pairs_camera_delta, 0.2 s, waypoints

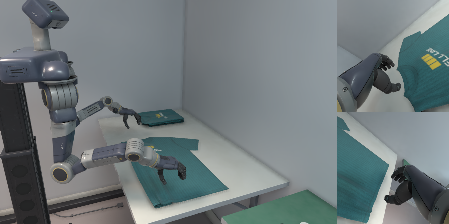R 17 280 1007, 22 89 41, 90 -35 28, 57, tips 15 11 125, 21 83 125, 4 83 125, -13 83 122, -27 86 109. L -229 86 1563, 22 88 41, -89 35 -27, 57, tips 15 -11 124, 21 -82 125, 4 -83 125, -13 -83 121, -28 -85 109. Base. Camera 1524, 1 -95 -32

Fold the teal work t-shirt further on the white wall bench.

R: position x=+30 y=-6 z=+19 rotation rx=+0.2 ry=+0.0 rz=+0.2 index index_x=+0 index_y=+0 index_z=+0 middle middle_x=+0 middle_y=+0 middle_z=+0 ring ring_x=+0 ring_y=+0 ring_z=+0 little little_x=+0 little_y=+0 little_z=+0 | L: position x=+30 y=-3 z=+10 rotation rx=-1.2 ry=-1.0 rz=+2.9 grip=+1 thumb thumb_x=+0 thumb_y=+0 thumb_z=+0 index index_x=+0 index_y=-1 index_z=+0 ring ring_x=+0 ring_y=+0 ring_z=+0 little little_x=+0 little_y=+0 little_z=+0 | base forward=+1 left=+0 turn_left=+0.0
